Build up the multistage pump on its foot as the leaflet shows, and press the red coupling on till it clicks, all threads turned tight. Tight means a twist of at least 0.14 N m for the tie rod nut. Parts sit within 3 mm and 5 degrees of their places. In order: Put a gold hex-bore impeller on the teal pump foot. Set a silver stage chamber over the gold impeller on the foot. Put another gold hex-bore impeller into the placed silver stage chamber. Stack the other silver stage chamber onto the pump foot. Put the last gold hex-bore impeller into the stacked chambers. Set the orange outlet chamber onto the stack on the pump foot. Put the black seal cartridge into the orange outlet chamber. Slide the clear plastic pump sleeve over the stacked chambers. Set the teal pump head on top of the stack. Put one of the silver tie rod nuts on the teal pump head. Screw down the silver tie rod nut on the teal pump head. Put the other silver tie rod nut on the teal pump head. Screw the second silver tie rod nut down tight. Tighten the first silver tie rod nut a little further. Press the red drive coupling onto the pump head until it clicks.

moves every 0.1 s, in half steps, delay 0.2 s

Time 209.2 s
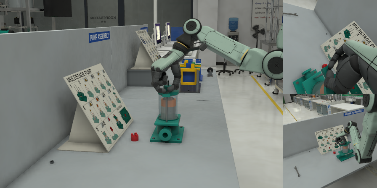C512 R522567580500600501406501466000t522542629i525568632m508554585r487550575e616538549

hold
Rt496497500i503503500
R500500500t492500500i508499500
Rt489503500i510496500
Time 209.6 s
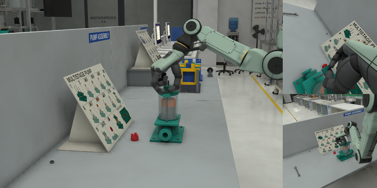C512 R522568580501600501406501466005t523539628i524572631m508554585r487550575e616538549

Rt491505500i507495500
Rt497506500i503495499
Rt503507500i498494499
Rt505507499i495493498
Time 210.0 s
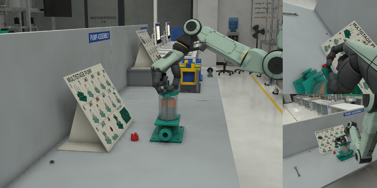C512 R522568580500600501406501466000t511542628i535568631m508554585r487550575e616538549

Rt505505499
Rt506504498
hold
Rt507504497i497496497
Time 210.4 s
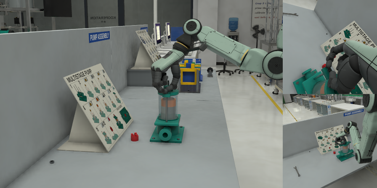C512 R522568580500600501406501466000t513545629i532566632m508554585r487550575e616538549

Ri496496497
Rt507504497i496496497
Rt507505497i496495497
Ri497495497
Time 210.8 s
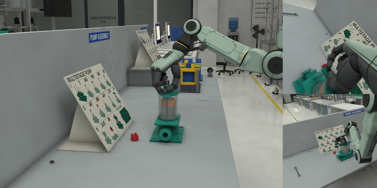C512 R522568580500600501406501466000t517543629i530567632m508554585r487550575e616538549

Rt505505498
Rt502499500i499500499
Rt502496500i499503500
Rt501496500i499505500
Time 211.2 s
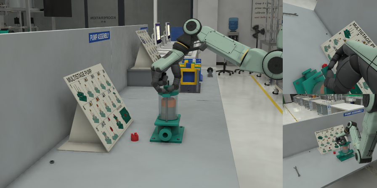C512 R522568580500600501406501466000t522542629i525568632m508554585r487550575e616538549

Rt498497500i502504500
Rt493499500i506501500
Rt490502500i510497500
Rt490504500i509495500
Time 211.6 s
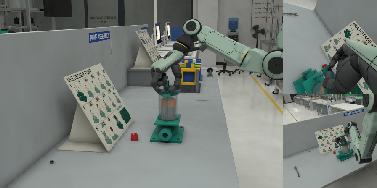C512 R522568580501600501406501466006t523538629i524572632m508554585r487550575e616538549

Rt495505500i505495499
Rt500506499i499494498
Rt505508499i496493498
Rt505507498i495493498
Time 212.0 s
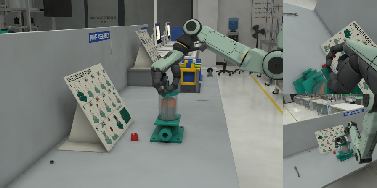C512 R522568580500600501406501466000t512542629i535567631m508554585r487550575e616538549

Rt505504499i496496499
Rt506504498
Ri497496497
Rt507504497i497496497
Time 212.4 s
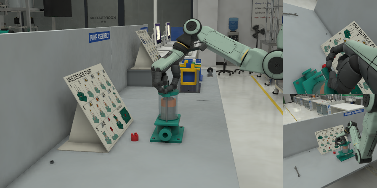C512 R522568580500600501406501466000t513544629i532565632m508554585r487550575e616538549

Rt507505497i496496497
Rt507505497i496496497
Rt506505497i497495497
Rt505505497
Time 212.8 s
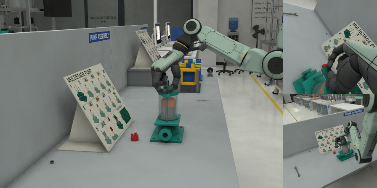C512 R522568580500600501406501466000t518543629i529567632m508554585r487550575e616538549

Rt505505497
Rt502498500i499502500
Rt502496500i499505500
Rt499496500i500505500
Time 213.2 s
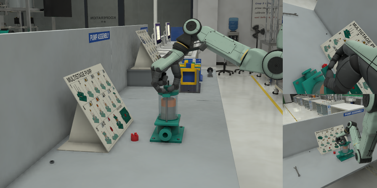C512 R522568580500600501406501466000t522542629i525568632m508554585r487550575e616538549

Rt495498500i504502500
Rt490501500i508498500
Rt489504500i510496500
Rt493505500i507495500
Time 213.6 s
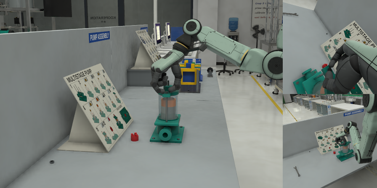C512 R522568580501600501406501466006t522538629i526572632m508554585r487550575e616538549

R500500500t498505500i501495499
Rt504507499i497493498
Rt505507498i495493497
Rt505504499
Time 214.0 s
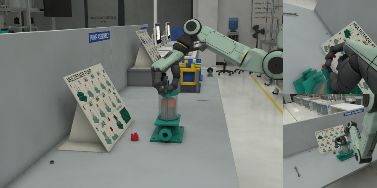C512 R522568580500600501406501466000t512543629i535567631m508554585r487550575e616538549

Rt506504498i497496498
Rt506504498i497496498
Rt506504497i496496497
Rt507504497i496496497
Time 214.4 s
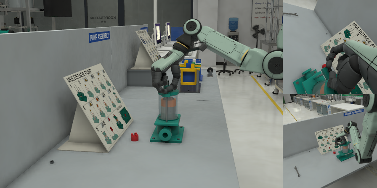C512 R522568580500600501406501466000t514544629i532566632m508554585r487550575e616538549

Rt507504497i496496497
Rt506505497i496495497
Rt505505498
Rt505505498
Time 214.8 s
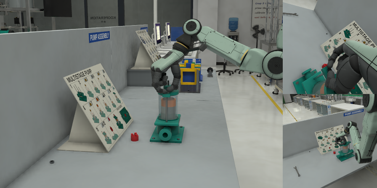C512 R522568580500600501406501466000t519543629i528568632m508554585r487550575e616538549

Rt503499500i500501500
Rt502496500i500504500
Ri500505500
Rt496497500i502503500
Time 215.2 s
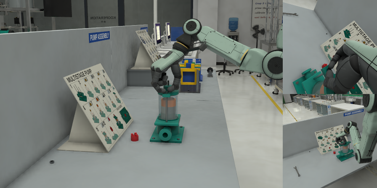C512 R522568580500600501406501466000t523542629i524568632m508554585r487550575e616538549

R500500500t492500500i507500500
Rt489503500i510497500
Rt491504500i509495500
Rt496505499i503495499
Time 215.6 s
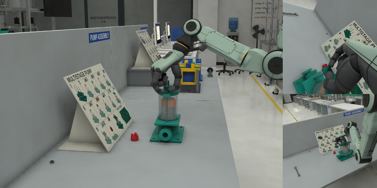C512 R522568580501600501406501466005t518538629i529572632m508554585r487550575e616538549

Rt501506499i498494498
Rt505508499i495493498
Rt506505499i496494498
hold
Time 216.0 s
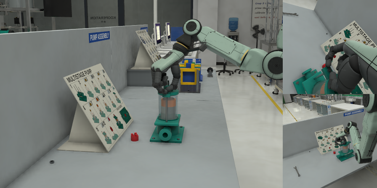C512 R522568580500600501406501466000t512544628i534566631m508554585r487550575e616538549

Rt506504498i497496497
Ri496496497
Rt507504497i496496497
Rt507504497i496496497
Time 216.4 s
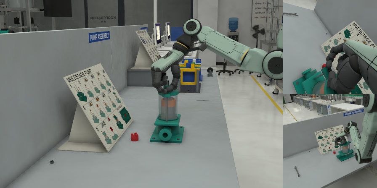C512 R522568580500600501406501466000t514544629i532566632m508554585r487550575e616538549

Rt507504497i496495497
Rt506505498
Rt505505498
Rt503500500i499500500
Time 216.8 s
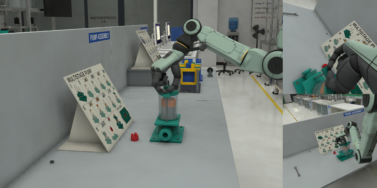C512 R522568580500600501406501466000t520542629i527568632m508554585r487550575e616538549

Rt502497500i499503500
Rt501496499i499505499
R500502500t499496500i501504500
Rt494498500i505501500
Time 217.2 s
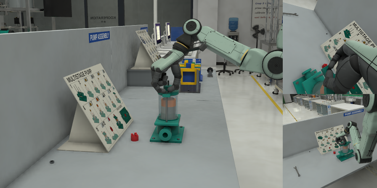C512 R522568580501600501406501466001t523541629i524569632m508554585r487550575e616538549

Rt490502500i509498500
Rt489504500i510495500
Rt494505500i506495499
Rt499506500i500494499
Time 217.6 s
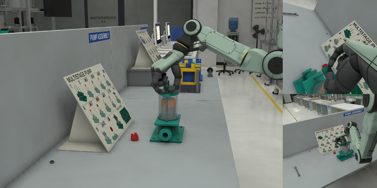C512 R522568580501600501406501466005t518538628i529572632m508554585r487550575e616538549

Rt504507499i496493498
Rt505507498i495493498
Rt506504499
Ri497496498
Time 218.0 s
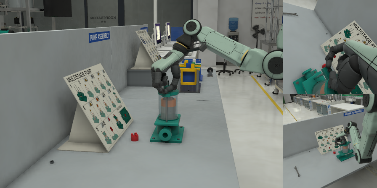C512 R522568580500600501406501466000t513545629i533565631m508554585r487550575e616538549

Rt506504498i496496498
Rt506504497i496496497
Rt507504497i496496497
Rt507505497i497496497
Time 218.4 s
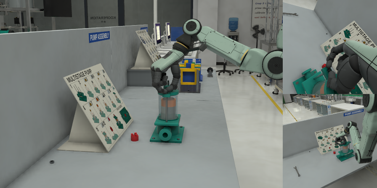C512 R522568580500600501406501466000t515544630i531566632m508554585r487550575e616538549

Rt506505497i497495497
Rt505505498i498495497
Rt505505498
Rt502498500i499501499
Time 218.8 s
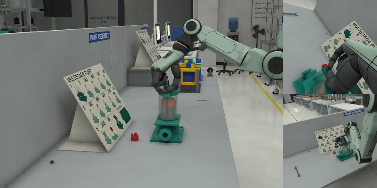C512 R522568580500600501406501466000t521542629i525568632m508554585r487550575e616538549

Rt502496499i499504499
Rt500496500i500505500
Rt496497500i503503500
R500500500t491500500i508499500
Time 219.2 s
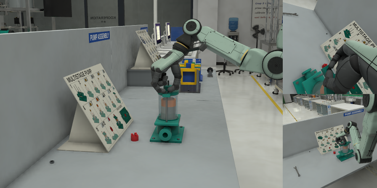C512 R522568580501600501406501466003t524540628i524570631m508554585r487550575e616538549

Rt489503500i510496500
Rt492505500i508495500
Rt497506500i502495500
Rt502507499i497494498
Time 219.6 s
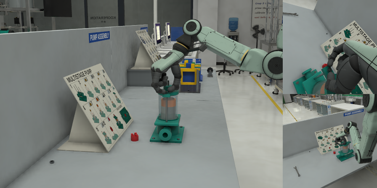C512 R522568580500600501406501466004t515539628i532571631m508554585r487550575e616538549

Rt505507499i495493498
Rt506505499
hold
Rt505504498
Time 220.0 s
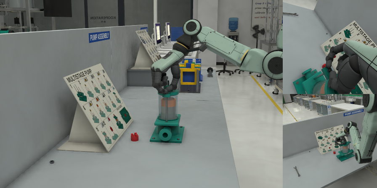C512 R522568580500600501406501466000t512545629i533565631m508554585r487550575e616538549

Rt505504498i497495497
hold
Rt506504497i497496497
Ri497496497
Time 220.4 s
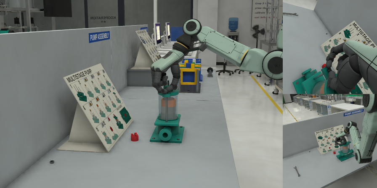C512 R522568580500600501406501466000t514544630i532566632m508554585r487550575e616538549

hold
hold
Rt502505498
Rt500501499i500498498
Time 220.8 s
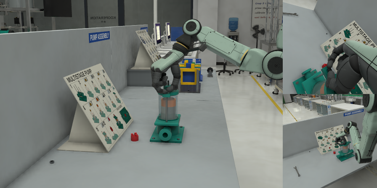C512 R522568580500600501406501466000t518543629i529567632m508554585r487550575e616538549

Rt499497500i502503499
Rt498496500i502504499
Rt500496500i500504500
Rt502497500i497503500
Rt505498500i496502500
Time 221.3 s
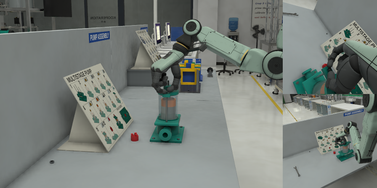C512 R522568580501600501406501466003t516540629i531570631m508554585r487550575e616538549

Rt505499500i496501500
Rt499500500i500501500m500500501
Rt501500500i498502500m500499504r500499503
Rm500499505r500498504
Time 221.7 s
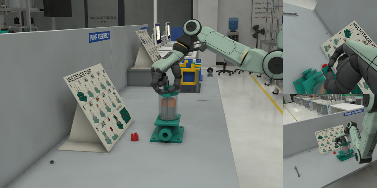C512 R522568580501600501406501466006t521538629i526573631m508554585r487550575e616538549

R500498500
R500480500t501497500i498503499
R500460500
R495454492499506502500
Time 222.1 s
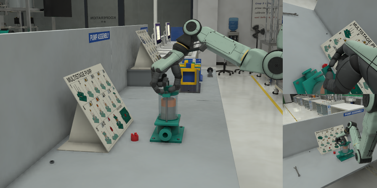C512 R522568580500600501406501466007t522538629i524575631m508553589r487548579e616538549

R491464480497514501500i500501500
R486488467496524499500
R482514457494534498500
R481528452494536498500
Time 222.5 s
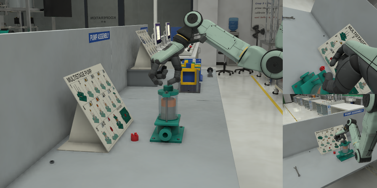C512 R521560578500600500404500471011t522535629i523577630m508553590r487548579e615538549

R482532450494536498500
R481534452494536501500
R481534452494536501500
R482536450494538501500
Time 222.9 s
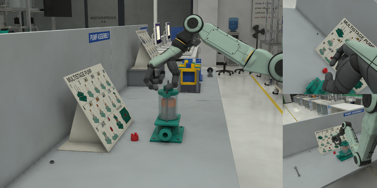C512 R517565566501600495400501500011t522535629i523577630m508553590r487548579e620540541

R481536449495538504500
R482536450495536504500
R481536452495536504500
R481536452495536504500
